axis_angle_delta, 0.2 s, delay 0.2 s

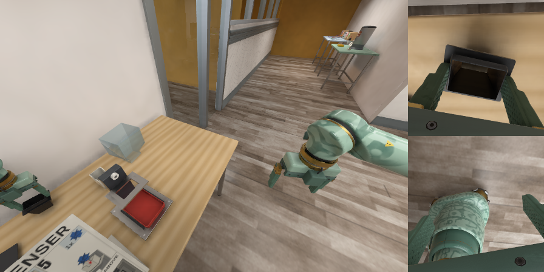R 421 -221 223, 0 0 -100, 0 -100 0, 110. L 309 712 66, 0 1 -100, 82 -57 -1, 64. Base. Camera 171 13 608, 75 11 -66, 15 -99 0

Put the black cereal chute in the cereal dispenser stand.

right position: 0.0 0.0 0.0; rotation: 0.25 -0.96 0.06 0.1
left position: 0.1 -3.5 6.0; rotation: -0.42 -0.20 0.88 1.1; gripper: 5.4
base: 0.0 0.0 0.0
